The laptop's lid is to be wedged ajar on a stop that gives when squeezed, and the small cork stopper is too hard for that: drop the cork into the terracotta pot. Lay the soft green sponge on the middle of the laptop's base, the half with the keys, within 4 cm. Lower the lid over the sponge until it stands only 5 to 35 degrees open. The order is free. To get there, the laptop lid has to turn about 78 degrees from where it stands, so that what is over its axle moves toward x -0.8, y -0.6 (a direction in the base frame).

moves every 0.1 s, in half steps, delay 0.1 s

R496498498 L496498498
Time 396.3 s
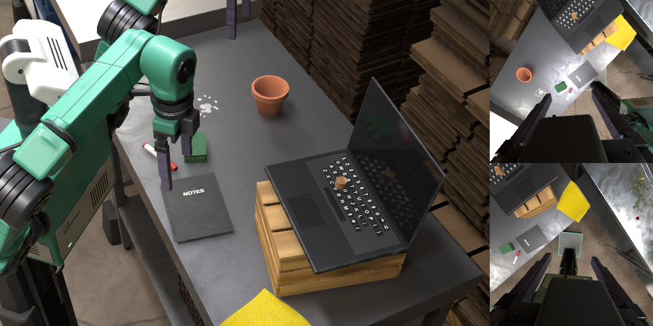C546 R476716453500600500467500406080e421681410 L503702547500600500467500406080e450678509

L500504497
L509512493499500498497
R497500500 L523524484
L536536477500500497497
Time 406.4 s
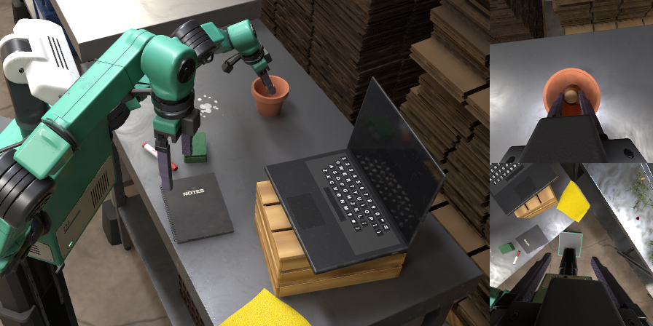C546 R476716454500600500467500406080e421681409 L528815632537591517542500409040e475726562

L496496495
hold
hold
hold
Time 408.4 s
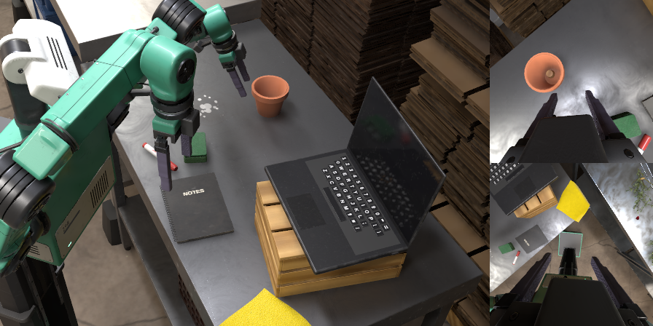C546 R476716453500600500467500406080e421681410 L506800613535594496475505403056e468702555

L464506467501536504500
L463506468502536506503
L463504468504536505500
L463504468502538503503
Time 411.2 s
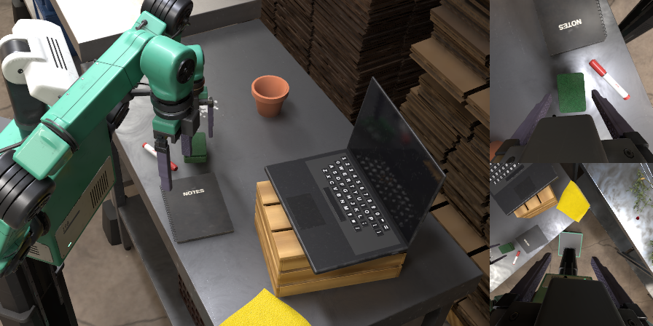C546 R476716453500600500467500406080e421681410 L473823584502598479400500491080e463701559

L497548500
L497536500
L496524498
L496512498
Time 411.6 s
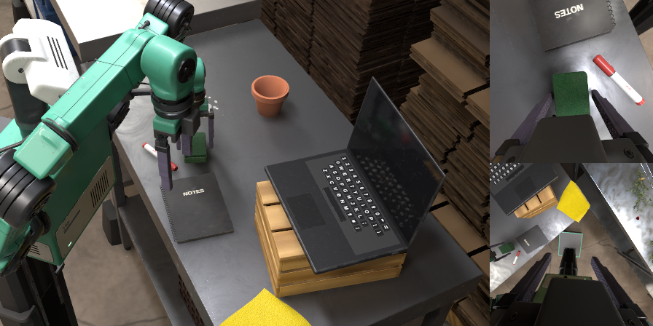C546 R476716454500600500467500406080e421681410 L473832584502598479400500491080e463707564

hold
hold
L499498498500500500469
hold
hold
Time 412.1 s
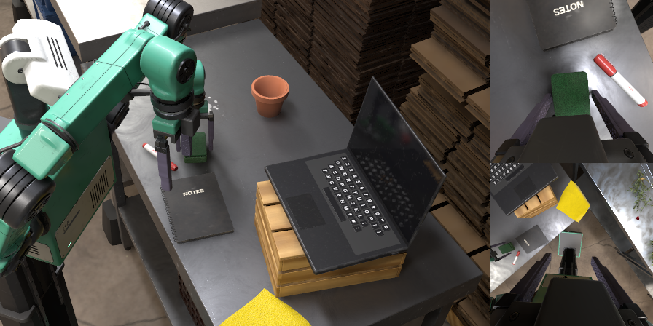C546 R476716453500600500467500406080e421681410 L474832584502598479400500491066e463707564

hold
hold
hold
L497486500
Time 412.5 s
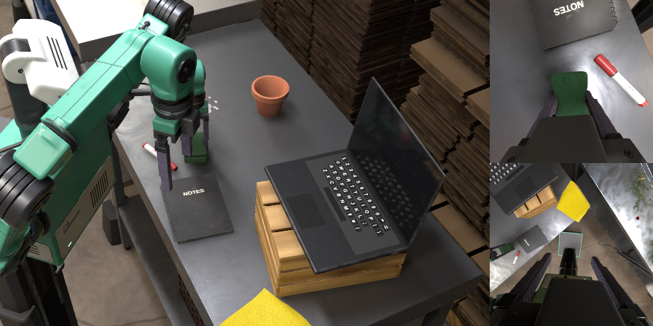C546 R476716453500600500467500406080e421681410 L473832584502598479400500491051e463707564

L499468498
L504444495
L510426490500498500500
L525416480
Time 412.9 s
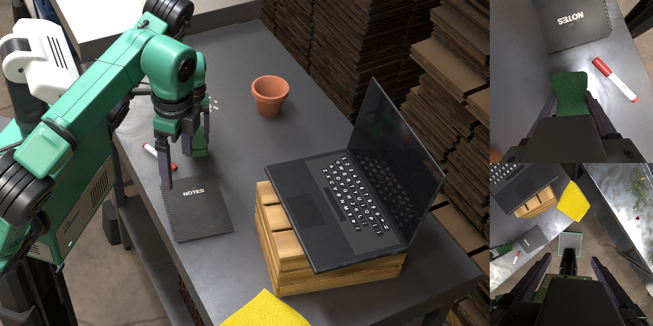C546 R476716454500600500467500406080e421681410 L475821584502598479400500491051e463699557

L544414471500498500500
L562424462498496501500
L573436456498494501500
L577442453499494498500
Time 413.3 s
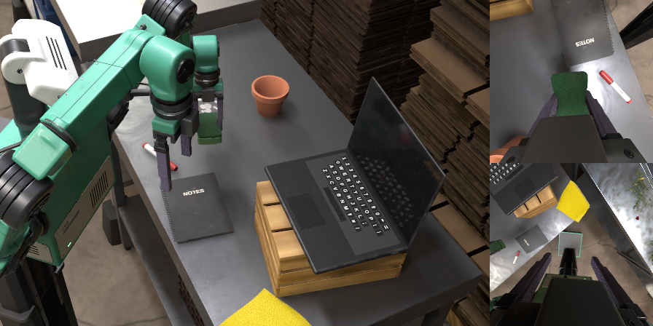C546 R475716453500600500467500406080e421681410 L488804576502598480401500488051e467691542

L578444450499496498500
L577446446499496498500
L574448442499494498500
L572452436499494498500
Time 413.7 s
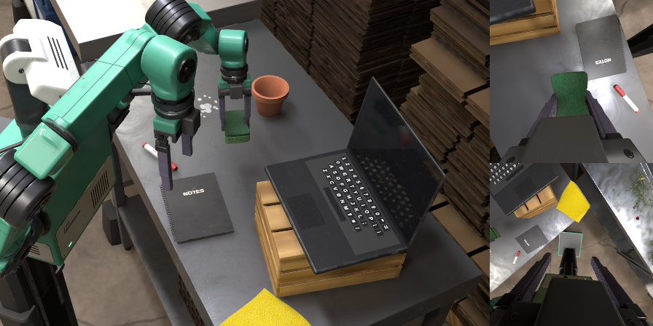C546 R476716454500600500467500406080e421681410 L506793565503598480401500484051e469689528

L571456432499494498500
L569460429498494501500
L569462426498496501500
L567466423499496498500
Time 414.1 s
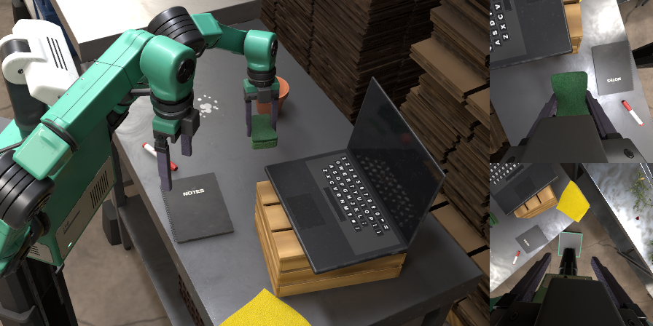C546 R476716453500600500467500406080e421681410 L522784549503598480402499480051e471690517

L562470419499494498500
L559474416499494498500e506512465
L558476412499494498500e507514469
L558476412499494498500
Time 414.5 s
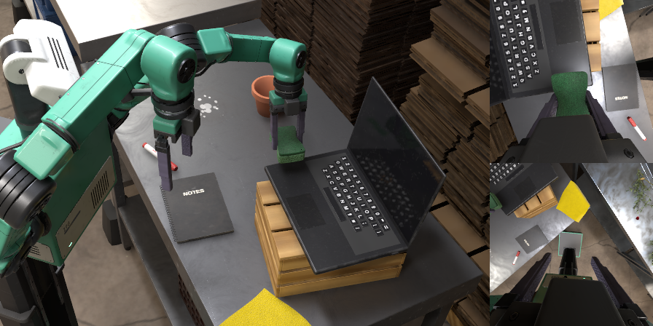C546 R475716453500600500467500406080e421681410 L538778528505598480403499475051e473693508

L557476410499496498500
L557478410499496498500
L557482413499494498500
L553492418
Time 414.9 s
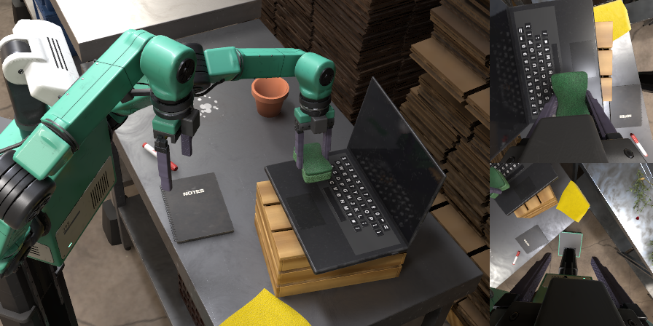C546 R476716453500600500467500406080e421681410 L550774511505598480404499472051e477699502

L546506429499496498500
L532528450e525548486
L518548471499498498500
L507548487
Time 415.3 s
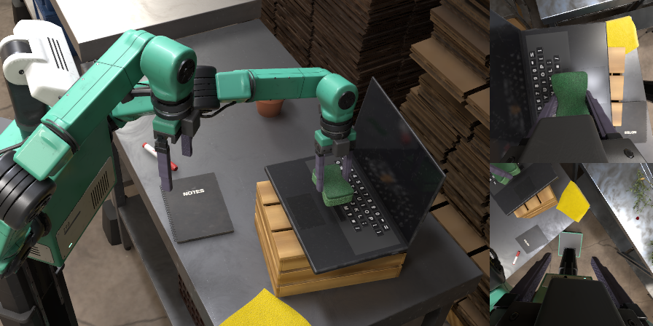C546 R476716453500600500467500406080e421681410 L558780499505598480405499470051e481709499

L500540497
L497532502
L496522501500500497529
L496512501
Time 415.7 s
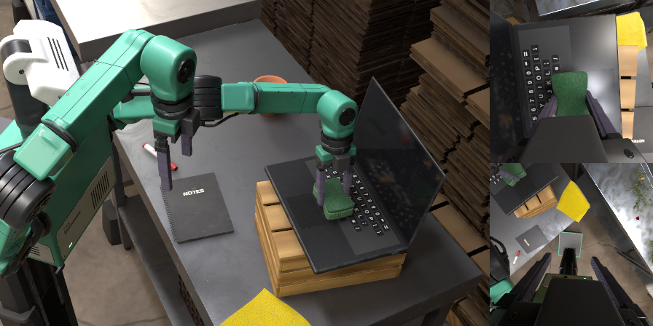C546 R475716453500600500467500406080e421681410 L559788499506598480405500470051e483711498

L497502500500500500500
L497500500
hold
hold
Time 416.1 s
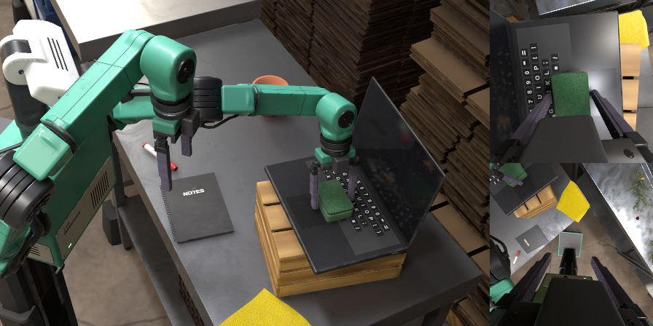C546 R476716453500600500467500406080e421681410 L559789499506598480405500469080e483712498

hold
hold
L496484498
L497468500
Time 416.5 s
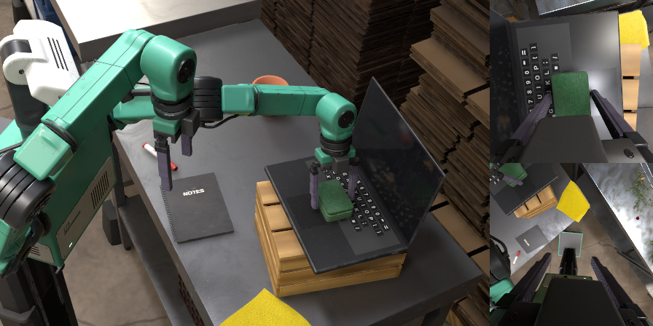C546 R476716453500600500467500406080e421681410 L559788499506598480405500470080e483711498

L496450501
L498434504502500499500
L508420519507498492500
L518412537512498486500
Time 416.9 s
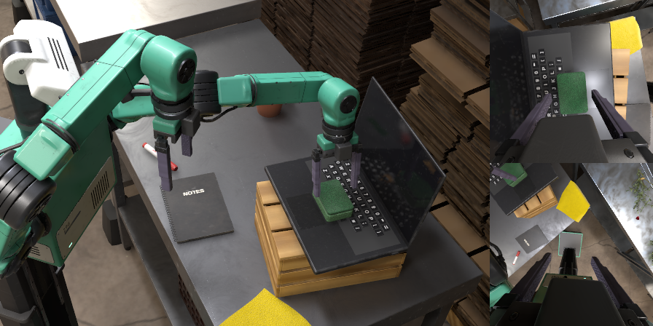C546 R476716453500600500467500406080e421681410 L560774501509598482405503469080e481707499

L525414549515498481500
L531420560519498475500
L533420563520496474500
L533420563520496474500e492480516
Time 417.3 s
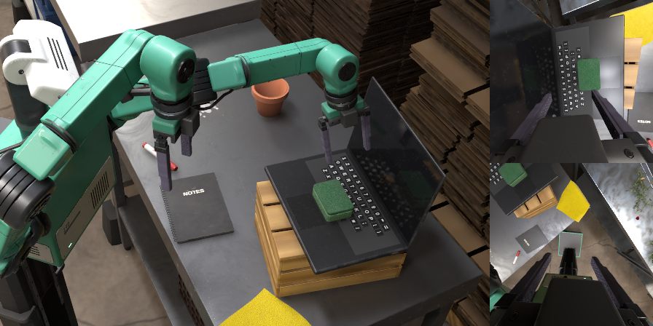C546 R475716453500600500467500406080e421681410 L568754515528596498409526469080e478702500

L533422563520496474500
L532422561519498475500
L530434555518498478500
L528454546515496481500
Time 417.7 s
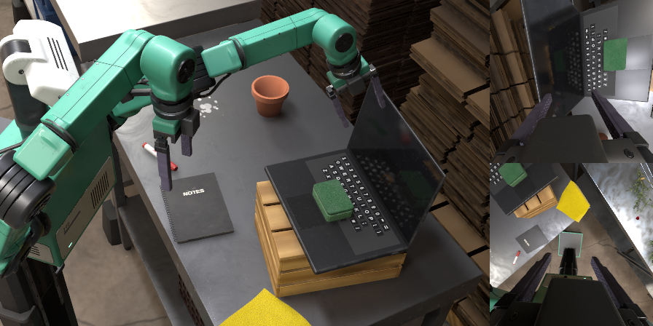C546 R475716453500600500467500406080e421681410 L575739528544589511415545472080e477699504

L530490535512498486500
L531522527508500491500
L531546517
L527558509
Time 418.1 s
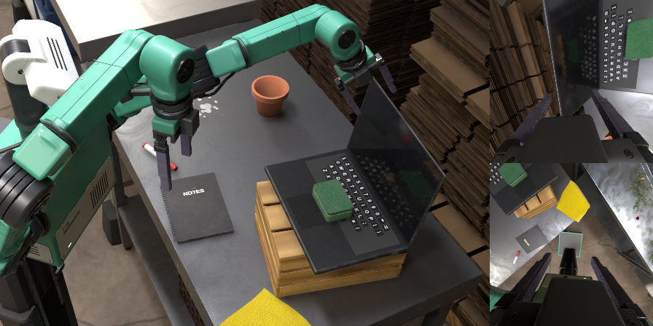C546 R475716453500600500467500406080e421681410 L582743533548586516418551474080e481703507

L522552506
L516540505
L511530504
L505522504
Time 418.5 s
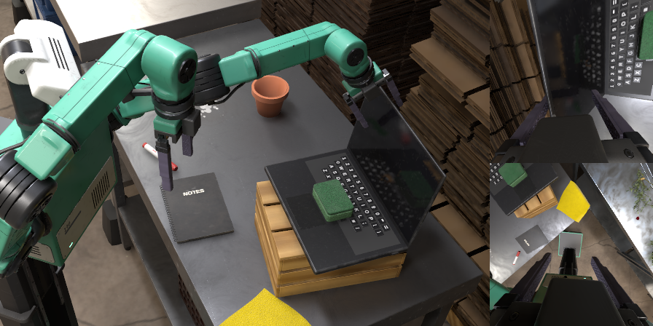C546 R476716453500600500467500406080e421681410 L587754535549586516418551474080e485708509

L500510500
hold
hold
L496496498500500500481
hold
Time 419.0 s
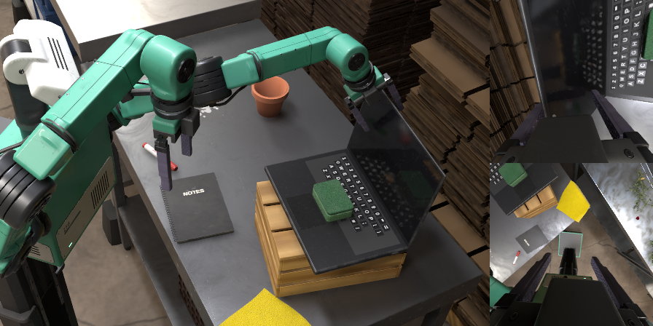C546 R476716453500600500467500406080e421681410 L588755535549586516418551474080e485710510

L497498500
hold
hold
hold
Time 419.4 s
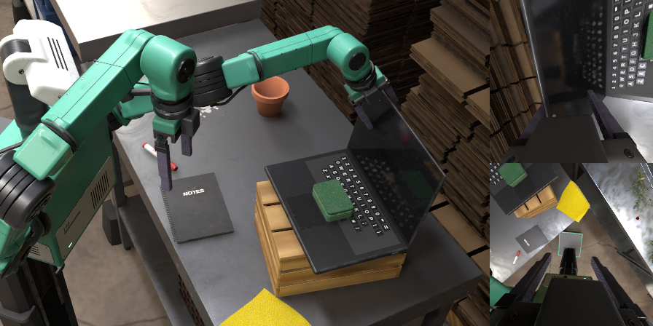C546 R476716453500600500467500406080e421681410 L588755535548586515418550474063e486710511

L494498499502500493500
L492498496503500488500
L485496494505500481500
L477494490508500474500e456454443
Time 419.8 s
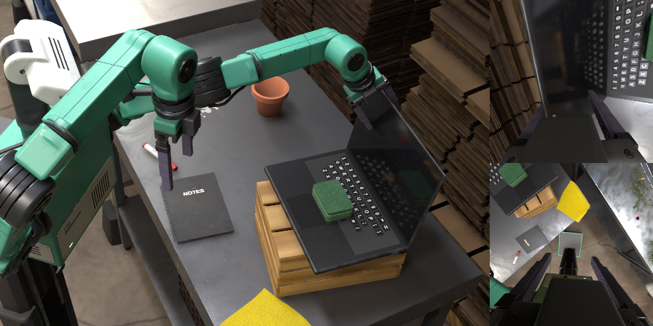C546 R476716454500600500467500406080e421681410 L587755535551584516420554474067e482706505

L467492487509502473500
L459494483509502473500
L455500482505504481491
L453508478500506490504
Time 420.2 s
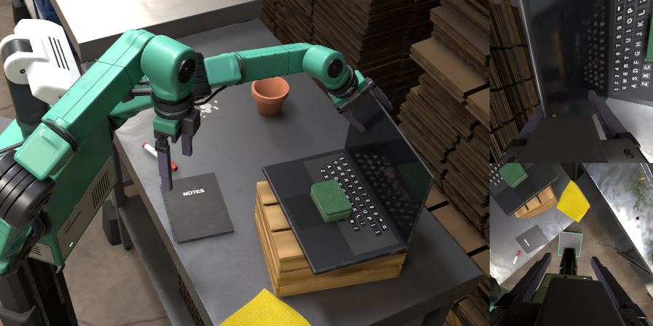C546 R475716453500600500467500406080e421680410 L581754533563575519429566476068e471696496

L455512474494510492500
L456518473491512495507
L456524473489512496500
L454530473488512497509
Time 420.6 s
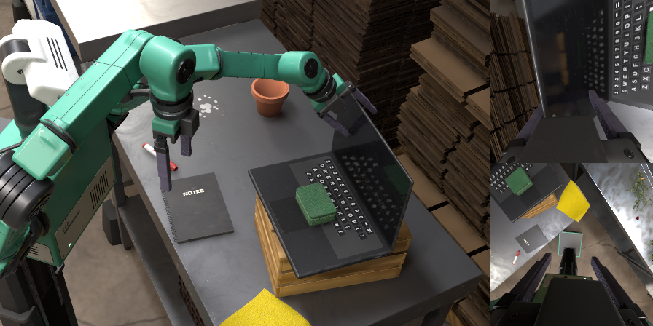C546 R475716453500600500467500406080e421681410 L571754528566574511429567477069e463687499

L454536470487514500500e472472532
L453540468487514503510e480490500
L454544467484514502500e485494494
L453542468484514505500e486494495
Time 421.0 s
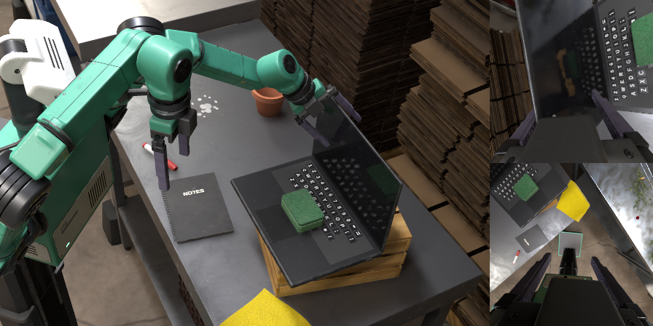C546 R475716453500600500467500406080e421681410 L561757523567574497427565476080e456683501

L447546468482512509500e490496500
L441552470481512515500e495496506
L500500503500500500500e500500500
R502496506 L521498514505496494500
